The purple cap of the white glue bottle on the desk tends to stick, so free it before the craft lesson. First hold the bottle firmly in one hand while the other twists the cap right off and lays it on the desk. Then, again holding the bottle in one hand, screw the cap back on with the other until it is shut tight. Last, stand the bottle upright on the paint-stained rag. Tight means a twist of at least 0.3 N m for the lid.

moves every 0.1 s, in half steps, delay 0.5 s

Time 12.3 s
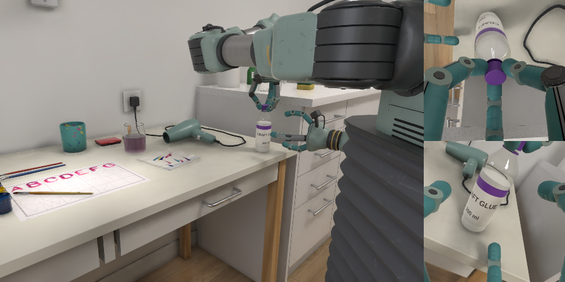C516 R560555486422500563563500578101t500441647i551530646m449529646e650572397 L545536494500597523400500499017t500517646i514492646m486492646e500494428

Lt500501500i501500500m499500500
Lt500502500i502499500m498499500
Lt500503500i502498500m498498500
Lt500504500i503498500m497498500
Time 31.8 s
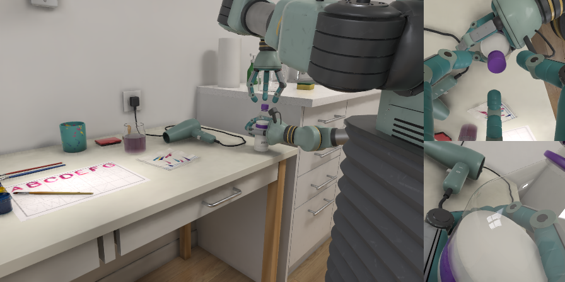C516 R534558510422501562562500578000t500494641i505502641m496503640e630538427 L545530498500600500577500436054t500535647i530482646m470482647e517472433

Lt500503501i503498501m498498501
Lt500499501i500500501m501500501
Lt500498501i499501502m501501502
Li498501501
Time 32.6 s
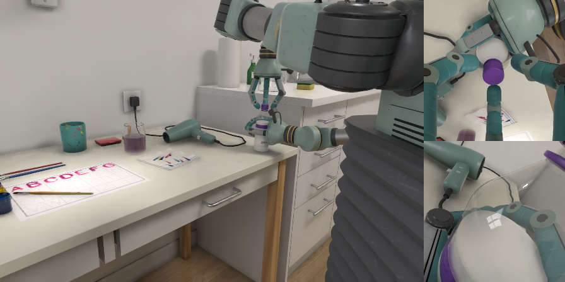C516 R534558510422501562562500578000t500494641i505502641m496503640e630538427 L545535497500600500577500436039t500528646i524486646m477487646e515475433

Lt500495500i496503500m505503500
Lt500495500i496503500m501501499
Lt500495500i496503500m500500499
Lt500495498i493503497m508505496
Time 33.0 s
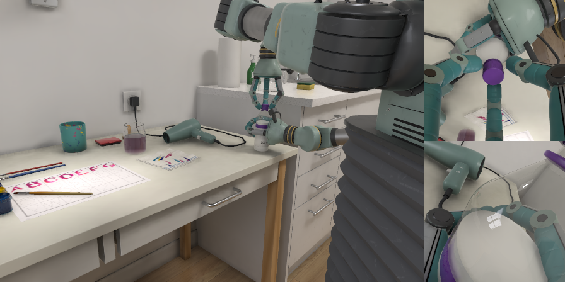C516 R534558510422501562562500578000t500494641i505502641m496503640e630538427 L545535497500600500577500436028t500522646i520488646m482489647e515475433

Lt500491495i488507493m515509492
Lt500491494i487508492m517509491
Li487507493m515508492
hold
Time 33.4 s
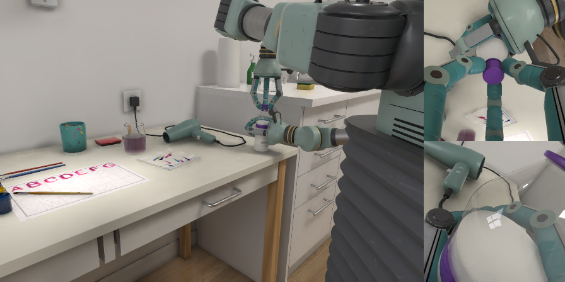C516 R534558510422500562562500578000t500494641i505502641m496503640e630538427 L545535497500600500577500436021t500517647i517491647m484491647e515475433

Lt500491496
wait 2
L501496498500458500500e505514503
L501496498500416500500
L501496498500380500500
L502496497500366500500
L502496497500362500500t500490495i486505492m515509492
L502496497502360501500t500488494i484506491m516510491
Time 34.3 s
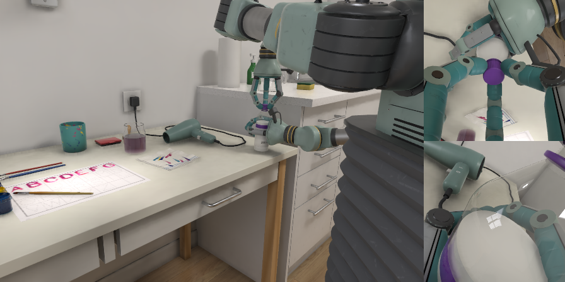C516 R534558510422500562562500578000t500494641i505502641m496503640e630538427 L545535497500600500577500436018t500517646i516492646m485492646e515475433

L502496497502360501500t500487493i482507490m518511489
L502496497500360500500t500486493i481507490m519512489
L502496497500360500500
L502496497500360500500t500487494e507520507
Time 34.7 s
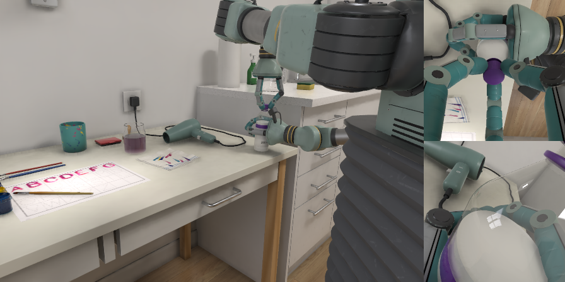C516 R534558510422501562562500578000t500494641i505502641m496503640e630538427 L545535497500600500600500492018t500517646i516492646m486492646e515477434

L502496497500358500500
L502496497500358500500
L502496497500358500500
L502496497499360502500
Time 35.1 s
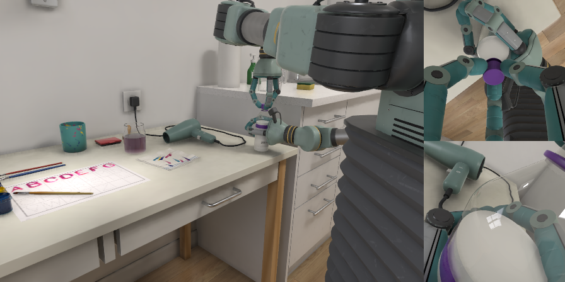C516 R534558510422500562562500578000t500494641i505502641m496503640e630538427 L545535497500600500578500562017t500516645i515492646m485492646e514478434

L502496497499360502500
L502496497500360500500
L502496497500360500500
L502496497500360500500
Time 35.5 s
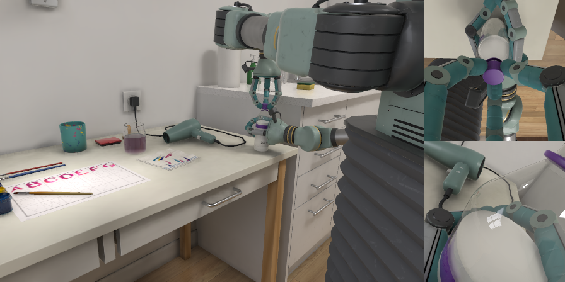C516 R534558510422500562562500578000t500494641i505502641m496503640e630538427 L545535497500600500513500599017t500516646i515492646m485492647e514481434

L502496497500358500500e512524510
L504496498500358500500
L504496498500358500500
L502496497500360500500
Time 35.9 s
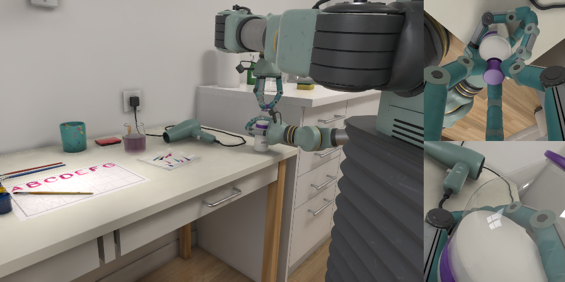C516 R534558510422500562562500578000t500494641i505502641m496503640e630538427 L545535497500600500441500581017t500516646i515492646m485492647e514483434

L502496497498360499500
L502496497498360499500
L502496497498360499500
L502496497500366500500
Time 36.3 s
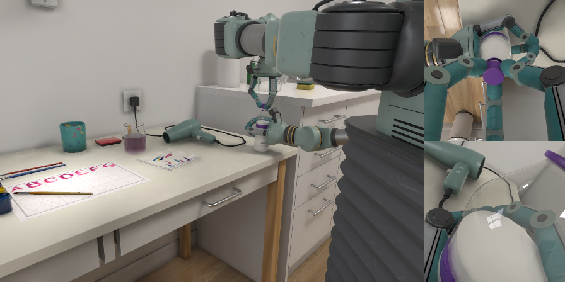C516 R534558510422500562562500578000t500494641i505502641m496503640e630538427 L545535497500600500402500518017t500516646i515491646m485492647e514486435

L502494497500402500500i483509490m521509488
L502492497500442500500
L502488497i485511490m522507488
L501488498
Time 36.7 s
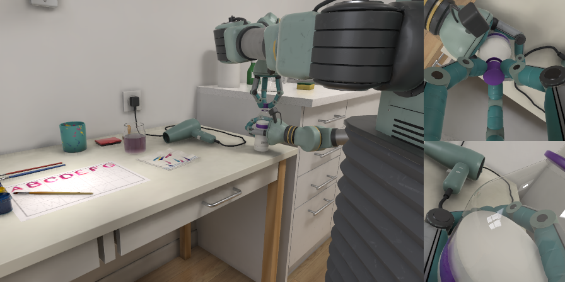C516 R534558510422500562562500578000t500494641i505502641m496503640e630538427 L545535497500600500416500445017t500516646i514490646m484493647e514488435

Lt499492496i490508494m517504492
Lt499492496
Lt499492496i489508494
L504496498t499491496
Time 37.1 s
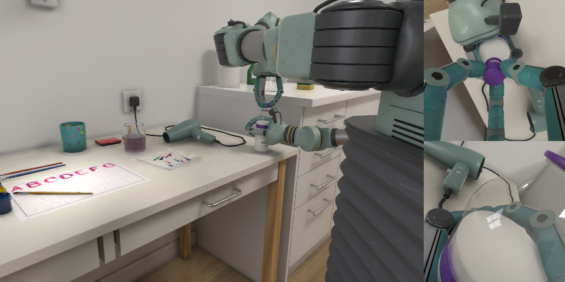C516 R534558510422500562562500578000t500494641i505502641m496503640e630538427 L545534497500600500454500411017t500516646i513489646m484494647e515490435

hold
Lt499491496i487505494m515508492
hold
hold
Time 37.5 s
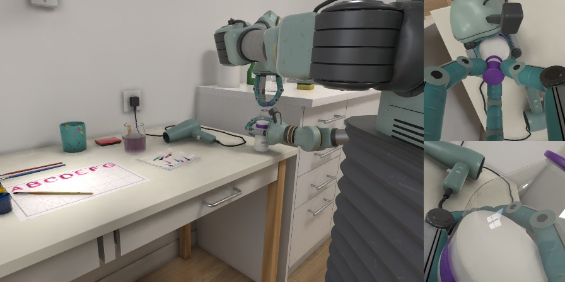C516 R534558510422500562562500578000t500494641i505502641m496503640e630538427 L545533497501600500456500410018t500516646i515491646m485492647e515490435

hold
L502498497
hold
hold
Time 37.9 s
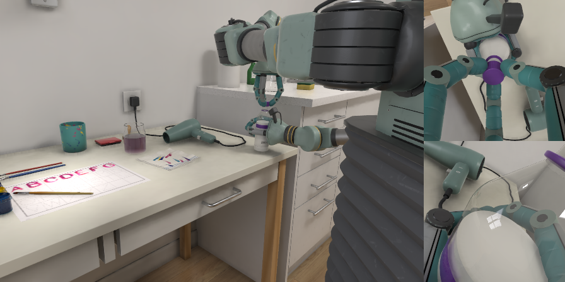C516 R534558510422500562562500578000t500494641i505502641m496503640e630538427 L545533497500600500456500410018t500516646i516492646m486491647e515490435

L500476496
L495458490
L475452468
L451464443500498500500
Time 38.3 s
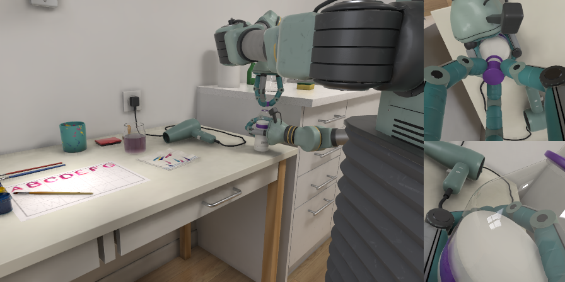C516 R534558510422500562562500578000t500494641i505502641m496503640e630538427 L545533497500600500456500410018t500516646i516491646m486491647e515490435

L426476418499496502500
L414486404500496500500
L411494397500496500500t499490495i485506492m517509490
L413506398500496500500t499488495i483507491m518510489
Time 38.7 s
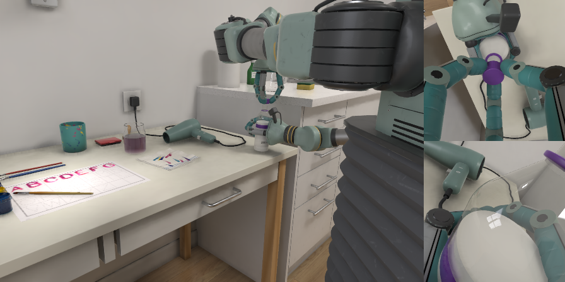C516 R534558510422500562562500578000t500494641i505502641m496503640e630538427 L545530497501600500456500410018t500516646i516491646m486491647e515488435

L421534408497496501500t499487494i481508490m520511488
L434564425497496501500t499487494
L456596449t499487494m520511488
L478616472t499492496i487505494m515508492
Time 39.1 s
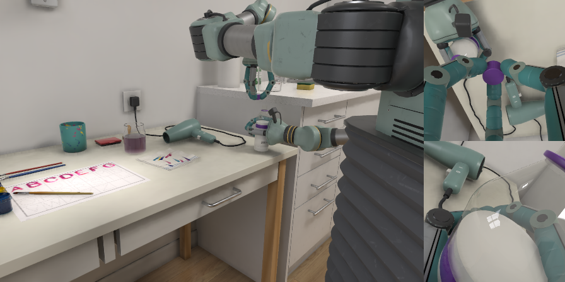C516 R534558510422501562562500578000t500494641i505502641m496503640e630538427 L534526485500600501457501410018t500516646i516491646m486491647e501487429

L492630486
L499634494i487506494
L500630496
L502618497
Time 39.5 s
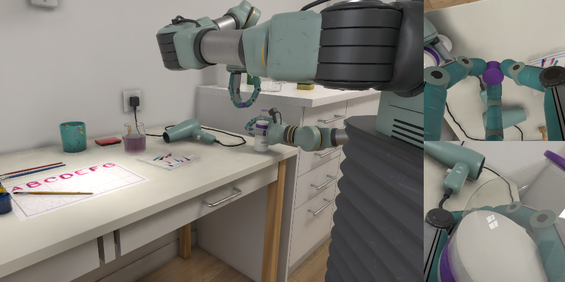C516 R534558510422500562562500578000t500494641i505502641m496503640e630538427 L522532471500600500459500409017t500516646i515491646m486492647e484492417

L502598497
L502574497
L501554498
L501538498
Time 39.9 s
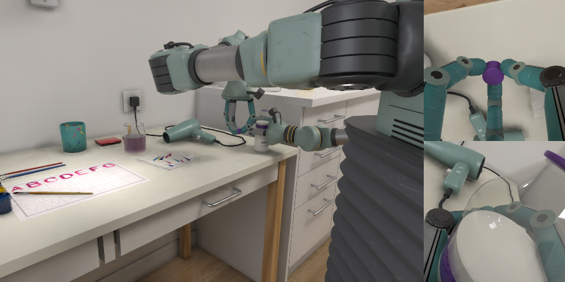C516 R534558510422500562562500578000t500494641i505502641m496503640e630538427 L520553469500600500459500409018t500516646i515490646m485492647e481505412

L503522499
hold
hold
Lt499490495i485508492m517507491
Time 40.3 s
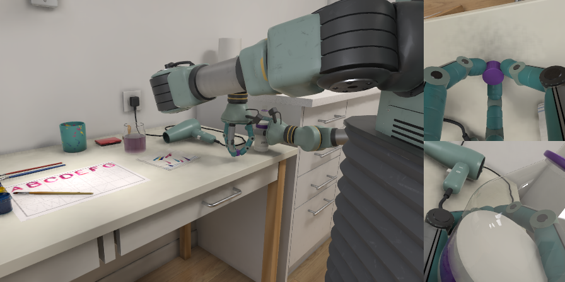C516 R534558510422501562562500578000t500494641i505502641m496503640e630538427 L520568469500600500459500409018t500516646i515490646m485492647e481515410

Lt499488495i483509491m519508490
Lt499487494i482510490m521509489
Lt499490495i486508492m516506492
Rt500529477i463481458 L502500497t500497499i495503498m506502498
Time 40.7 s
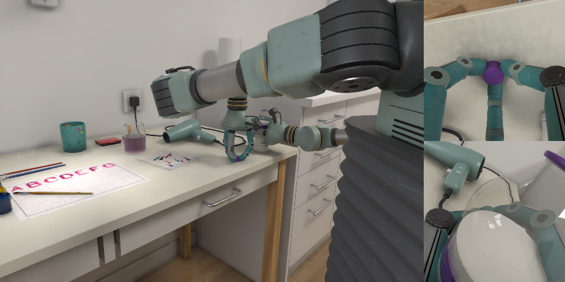C516 R534558510422500562562500578000t500494641i505502641m496503640e630538427 L520572469500600500459500409018t500516646i515490646m485493646e482518410

Lt500501500i501500500m499500500
Lt500502500i502499500m498499500
Lt500503500i502498500m497498500
L501500498t500504500i503497500m496498500
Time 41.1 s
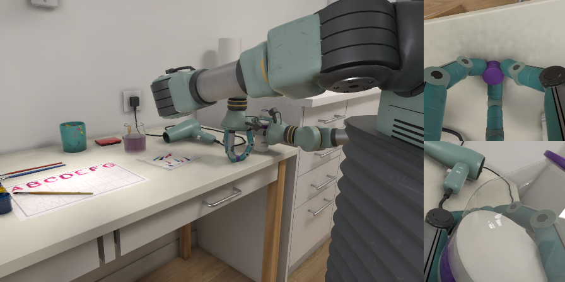C516 R534558510422500562562500578000t500494641i505502641m496503640e630538427 L520572469500600500459500409017t500516646i515490646m486493646e482518410

Lt500511500i509494500m489493500
Lt500513501i511494501m488492501
Lt500512501i511495501m489492501
Lt500508501i508496501m492494501
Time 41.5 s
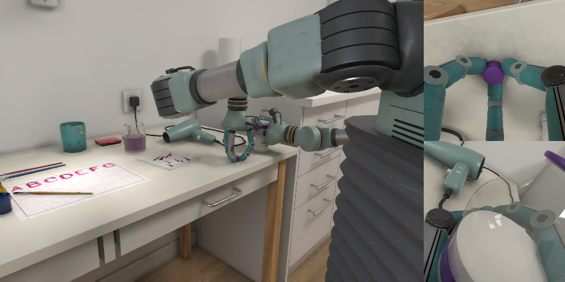C516 R534558510422500562562500578000t500494641i505502641m496503640e630538427 L520572469500600500459500409021t500518646i517490646m484492646e482518410

L501498498t500507500i508496500m493495500
L501486498t500504500i504498500m496497500
L501474498t500498500i498501500m501501500
L501460498t500495499i494504499m506504499
